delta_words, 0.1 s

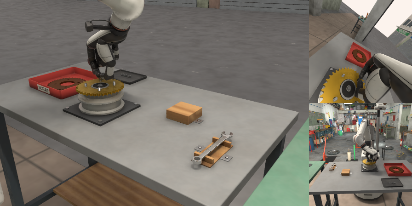R -180 321 968, -4 100 4, -60 -6 79, 0, tips 24 51 154, 26 79 157, 9 64 91, -14 60 81, -31 59 74. Base. Camera 409, -1 39 92, 100 1 0

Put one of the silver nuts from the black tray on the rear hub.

R down 2 cw 3t501504499i500496498m500500500r500500500l501500501 B500500500
